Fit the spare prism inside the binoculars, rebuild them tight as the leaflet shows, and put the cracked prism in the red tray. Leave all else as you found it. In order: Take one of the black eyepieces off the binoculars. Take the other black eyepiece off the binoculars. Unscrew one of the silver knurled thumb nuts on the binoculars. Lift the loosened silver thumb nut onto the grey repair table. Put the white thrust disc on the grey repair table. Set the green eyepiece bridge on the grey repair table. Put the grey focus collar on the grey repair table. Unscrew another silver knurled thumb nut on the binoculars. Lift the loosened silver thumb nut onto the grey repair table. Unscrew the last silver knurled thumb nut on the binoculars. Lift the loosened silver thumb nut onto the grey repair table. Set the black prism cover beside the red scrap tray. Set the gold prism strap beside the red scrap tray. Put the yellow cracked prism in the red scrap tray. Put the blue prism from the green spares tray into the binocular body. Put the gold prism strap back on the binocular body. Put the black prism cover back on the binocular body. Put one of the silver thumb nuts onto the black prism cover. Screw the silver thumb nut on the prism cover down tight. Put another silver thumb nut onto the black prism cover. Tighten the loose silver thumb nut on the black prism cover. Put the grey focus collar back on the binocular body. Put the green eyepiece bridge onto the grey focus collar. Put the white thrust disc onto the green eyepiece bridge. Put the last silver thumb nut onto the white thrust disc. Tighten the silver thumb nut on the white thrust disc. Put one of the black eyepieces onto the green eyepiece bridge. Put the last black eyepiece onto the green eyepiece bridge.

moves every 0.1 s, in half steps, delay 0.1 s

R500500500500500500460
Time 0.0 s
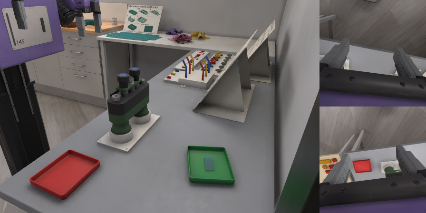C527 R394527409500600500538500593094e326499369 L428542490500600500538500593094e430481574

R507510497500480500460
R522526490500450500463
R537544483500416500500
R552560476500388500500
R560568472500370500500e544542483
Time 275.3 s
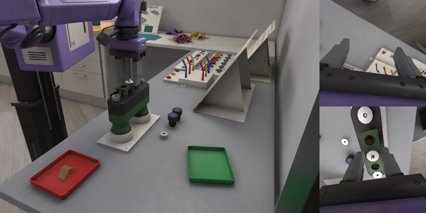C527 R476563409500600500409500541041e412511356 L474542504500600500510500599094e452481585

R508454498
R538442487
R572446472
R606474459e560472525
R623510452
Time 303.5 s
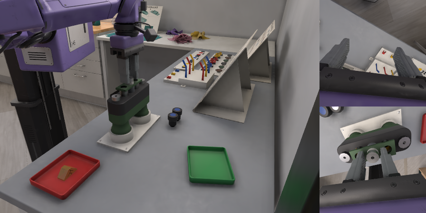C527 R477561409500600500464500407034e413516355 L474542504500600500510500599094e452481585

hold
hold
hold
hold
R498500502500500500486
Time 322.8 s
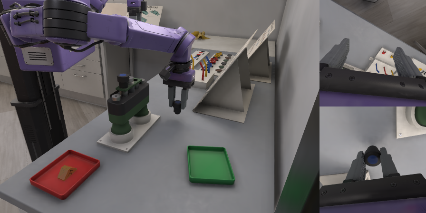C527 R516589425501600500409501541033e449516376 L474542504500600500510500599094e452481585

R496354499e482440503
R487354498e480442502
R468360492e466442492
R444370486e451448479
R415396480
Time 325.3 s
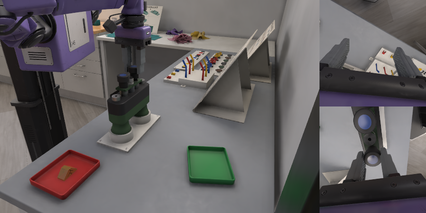C527 R480557416500600500409500541033e419507359 L474542504500600500510500599094e452481585

R500512500
hold
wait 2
R500508500
R500514500
R500520500
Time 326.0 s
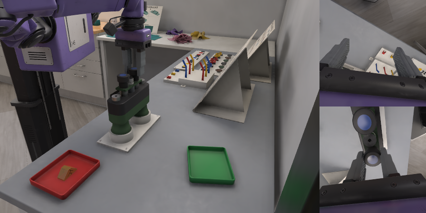C527 R480559416500600500409500541033e419508359 L474542504500600500510500599094e452481585

R500526500
hold
hold
R500518500
R500510500
R500502500
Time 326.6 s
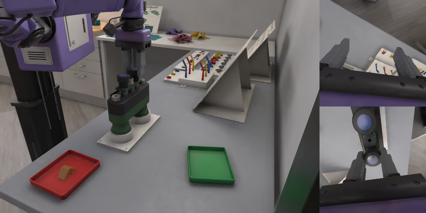C527 R480559417501600500409501541033e419508359 L473542504500600500510500599094e452481585

R500496500
hold
R498494500
hold
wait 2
R498498500
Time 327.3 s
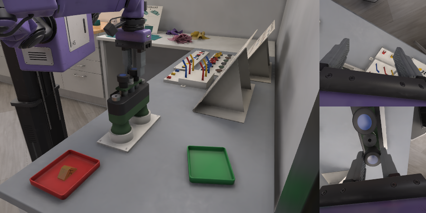C527 R480559417500600500409500541033e419507359 L474542504500600500510500599094e452481585

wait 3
R498500500500500500519
hold
hold
R500500500
R500492500
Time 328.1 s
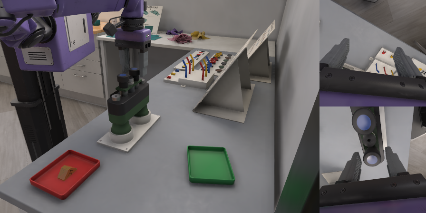C527 R479559417500600500409500541052e419507359 L474542504500600500510500599094e452481585

R500470500
R498442500
R489410498
R469398498500500500528
R434406494
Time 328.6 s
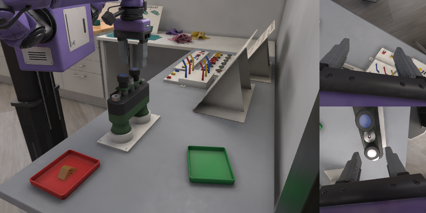C527 R478548416500600500409500541064e417503359 L474542504500600500510500599094e452481585

R402430490
R382454488
R382474488
R400486491
R430494495
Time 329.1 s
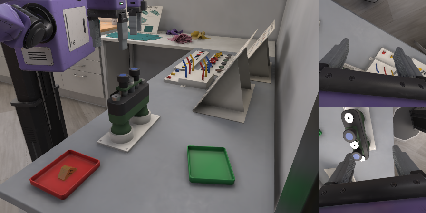C527 R461538414501600500409501541080e406506356 L473542504500600500510500599094e452481585

R459496498
hold
hold
hold
hold
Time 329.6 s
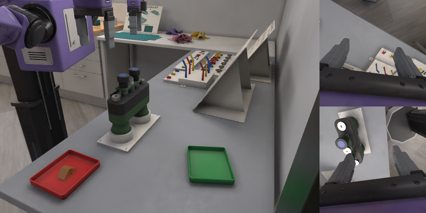C527 R454538414500600500409500541080e401510354 L474542504500600500510500599094e452481585

hold
hold
hold
hold
hold
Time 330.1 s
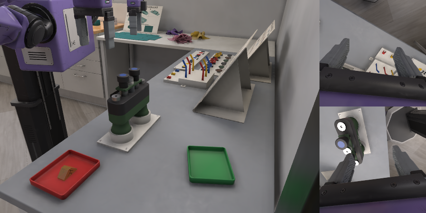C527 R454538414500600500409500541080e401510355 L474542504500600500510500599094e452481585

hold
hold
hold
hold
hold
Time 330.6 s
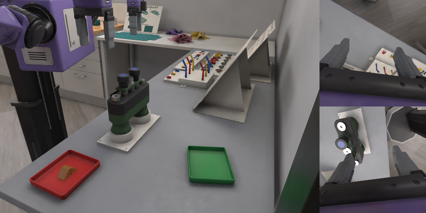C527 R454538414500600500409500541080e401510355 L474542504500600500510500599094e452481585

done
